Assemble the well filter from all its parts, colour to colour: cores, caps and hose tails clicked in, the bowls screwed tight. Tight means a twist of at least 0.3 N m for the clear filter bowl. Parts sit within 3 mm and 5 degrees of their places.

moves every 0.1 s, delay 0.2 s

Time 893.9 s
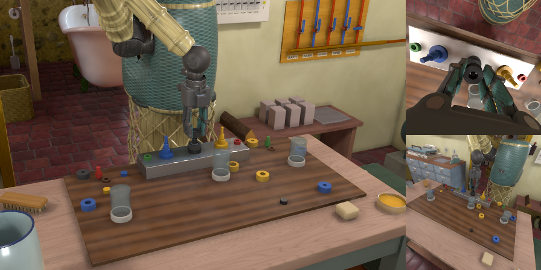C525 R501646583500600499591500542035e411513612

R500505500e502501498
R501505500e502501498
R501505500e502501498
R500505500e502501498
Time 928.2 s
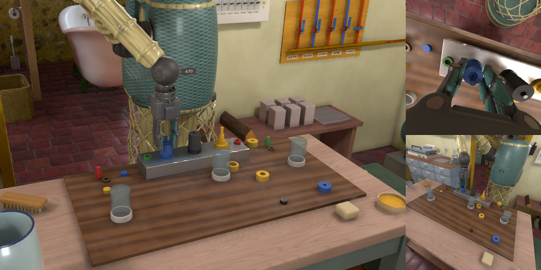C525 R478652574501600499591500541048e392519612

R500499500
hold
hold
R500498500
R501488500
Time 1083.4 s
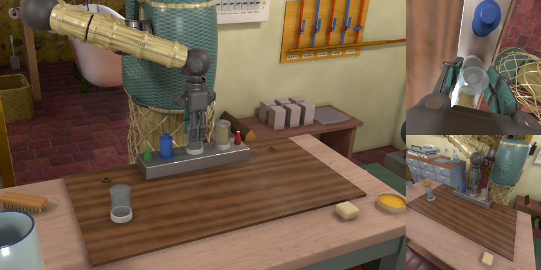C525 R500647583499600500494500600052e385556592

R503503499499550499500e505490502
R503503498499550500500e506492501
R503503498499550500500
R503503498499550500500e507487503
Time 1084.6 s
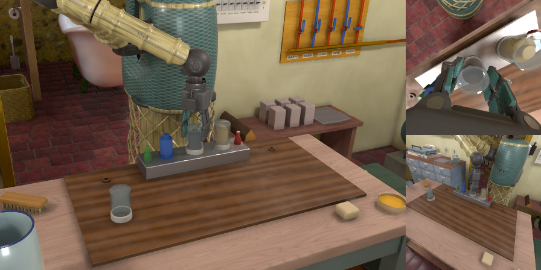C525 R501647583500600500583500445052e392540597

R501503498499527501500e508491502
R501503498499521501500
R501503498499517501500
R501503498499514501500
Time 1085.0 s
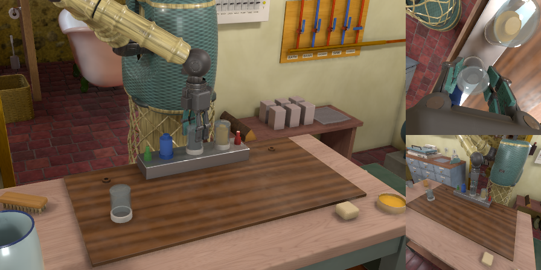C525 R501647583500600500559500419052e394536599

R501503498499512501500e504497500
R500503498499510500500
R500503498499509500500
R500503498499510500500
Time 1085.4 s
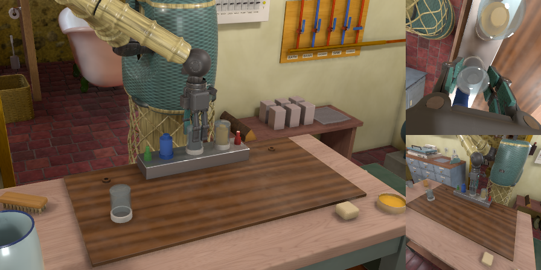C525 R501647583500600500543500410052e395534599

R501503498499510500500
R501503498499509500500
R501503499499509500500
R500503499499510500500e503499500
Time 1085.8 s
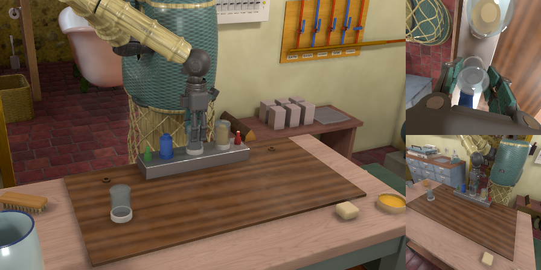C525 R501648583500600500530500405052e397532600

R500503499499510500500
R500503499499507500500
R500503499500505500500
R500503499500504500500
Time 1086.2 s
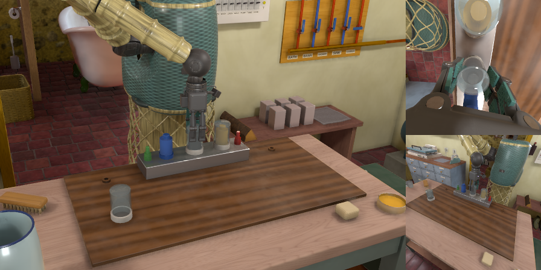C525 R501648583500600500518500402052e397531601

R500503499499504500500
R500503499499504500500
R500503499500504500500
R501503499500504500500
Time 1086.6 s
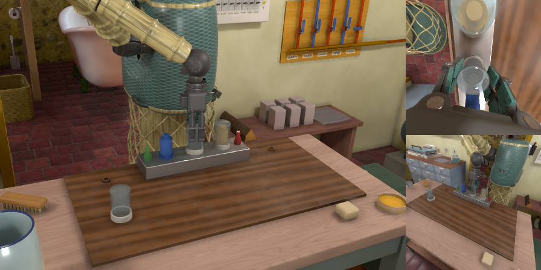C525 R501648583500600500514500401052e398530601

R500500500500500500500
hold
hold
hold
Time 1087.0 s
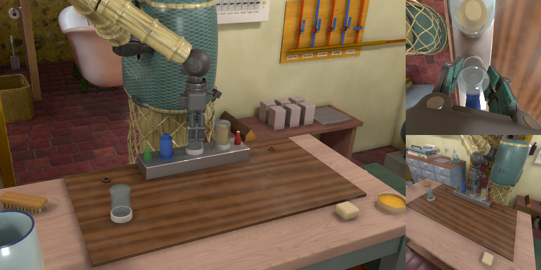C525 R501648583500600500513500401052e398530601

hold
R500500500500501500500
R500500500500502500500
hold
R500500500500503500500
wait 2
R500500500500503500514
hold
R501500500
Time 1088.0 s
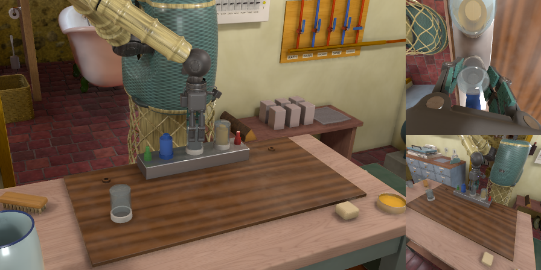C525 R501648583500600500513500401057e398530601

hold
hold
hold
R500488500e495498503
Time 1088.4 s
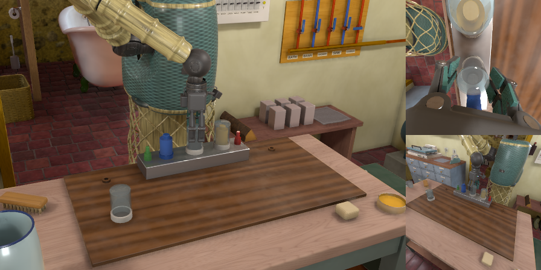C525 R501648583500600500511500401066e398530601

R500476500500499500500e492493508
R499468499500496500500e490491510
R497467496500491500500e487494509
R491474485500480500500e481505504
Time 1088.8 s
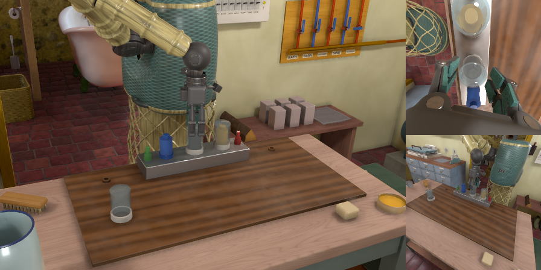C525 R501637582501600500515500401066e395527604

R483485474500470501500e476517498
R477495466500464501500e475525494
R474501462500461500500e475527494
R474504462500459500500e478527494
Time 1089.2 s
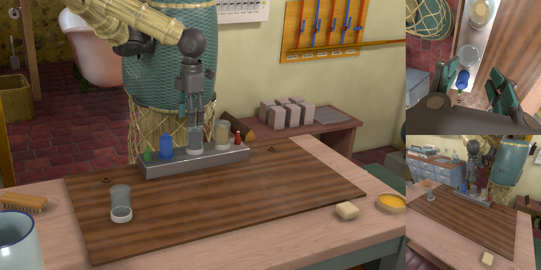C525 R493631570500600500559500419066e385533604

R474506462499459501503e481526494
R475508461499459500500e484525494
R475509461499459500500e486524495
R474510463499460501500e488523495
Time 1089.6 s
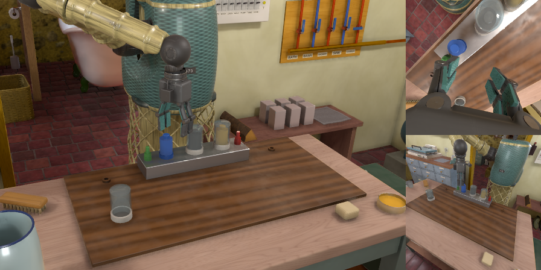C525 R484633554501600500593499462069e376545601

R475510463499459501500e490522495
R475510463500459500500e492521495
R475510462499459500500e494520495
R475510462499459500500e496518495
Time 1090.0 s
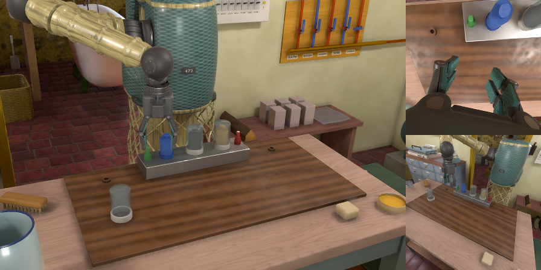C525 R471638535501600500595499531069e372555598

R475510463499459501500e498518494
R476510462499460501500e500517494
R476510463499461500500e501516494
R477509465499462500500e502515494
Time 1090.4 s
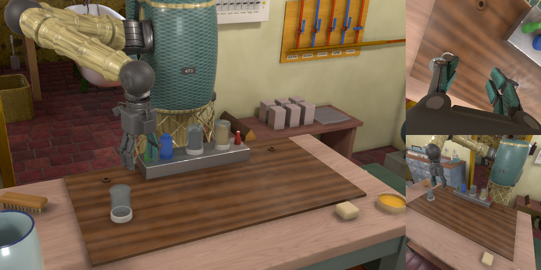C525 R461643517500600500559500581069e371564595

R481507471499468500500e503511495
R487505479499476500500e503509496
R494503489499486501500
R499500497
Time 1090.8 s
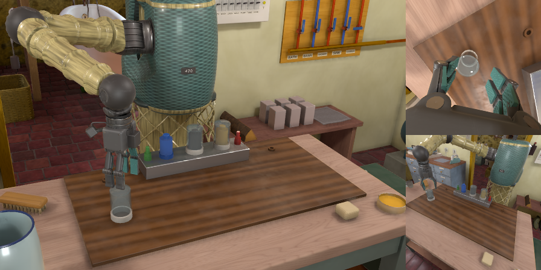C525 R453646505501600500520500598069e372570593

hold
hold
hold
hold
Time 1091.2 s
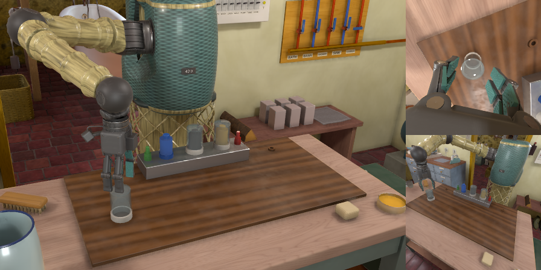C525 R453646505500600500518500598069e373570593

R500507500
R500514500
R500520500
R500521500
R501517500
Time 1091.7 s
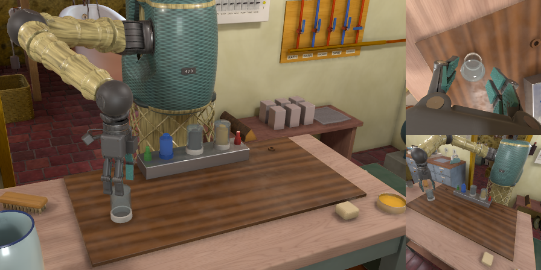C525 R453651505500600500518500598069e373571592

R501511501e498508499
R501505501
hold
hold
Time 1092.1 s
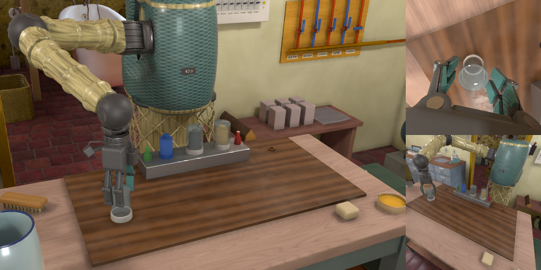C525 R453657505500600500518500598069e373574591

R500499501500500500476
hold
hold
R501500500
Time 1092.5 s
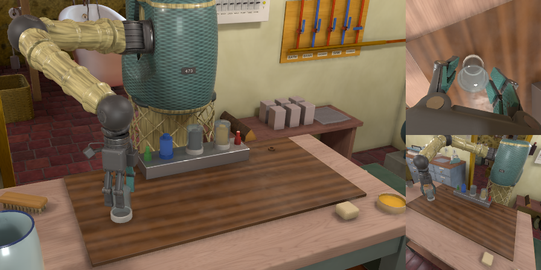C525 R453657505500600500518500598053e373574591

R501500500
hold
R501500501500500500490
hold
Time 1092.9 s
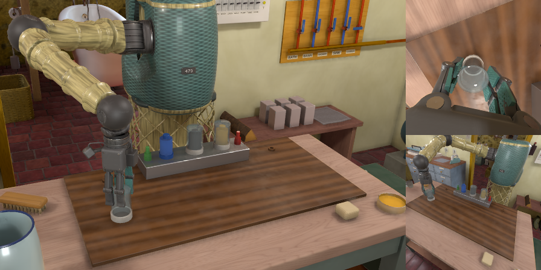C525 R453657504500600500518500598053e373574591

hold
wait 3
R502490504500490500500
R504479510500479500500
R509470522500470500500e489490509
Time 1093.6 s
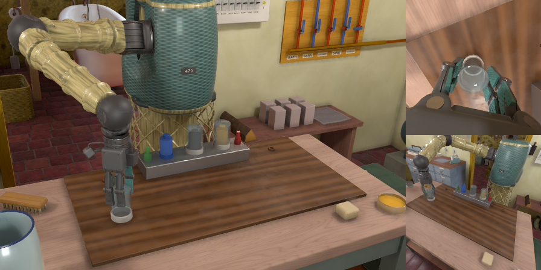C525 R453656505500600500512500599052e373574592

R513468533500462500500e485491511
R515470538500458500500e484492512
R516473541500457500500e486492511
R517475543501457500500e487493511
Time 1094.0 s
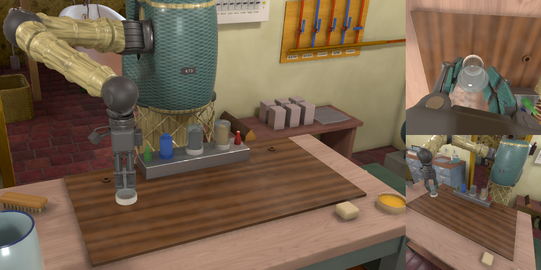C525 R457644516500600499466501594052e366569596

R518477544501457500500e489495509
R517478544501457500500e491495508
R517480545501456500500e493494507
R518480545501457500500e494495506
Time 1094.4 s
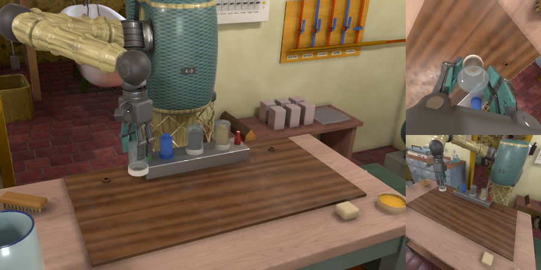C525 R463634535500600498415501553052e361566600

R518481545501457500500e496495505
R518482545501457500500e497496504
R518484545500458501500e499496502
R517488542500461500500e500497501
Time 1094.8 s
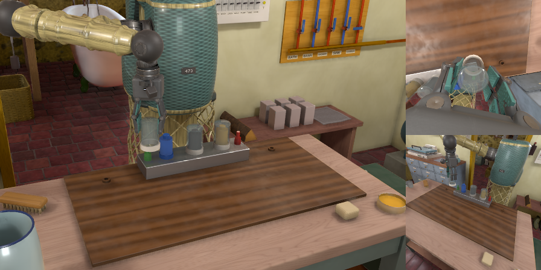C525 R470625558501600499402500481052e358564603

R515494536501467500500e502499499
R510503524501477500500
R505510513501486500500
R502509505501493500500
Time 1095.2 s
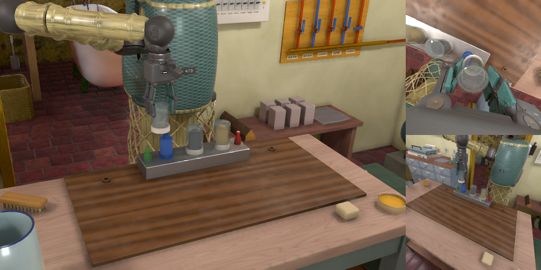C525 R476622573500600498422499437052e358563603

hold
R501499501
hold
hold
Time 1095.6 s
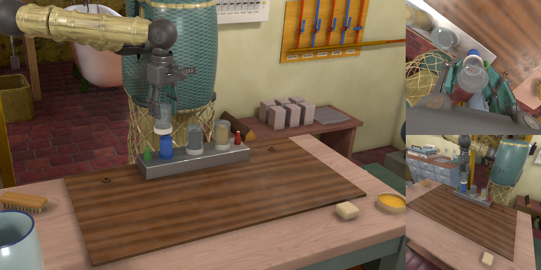C525 R476625574500600499427500432052e358564603

hold
R505504496
R509510492
R508516494
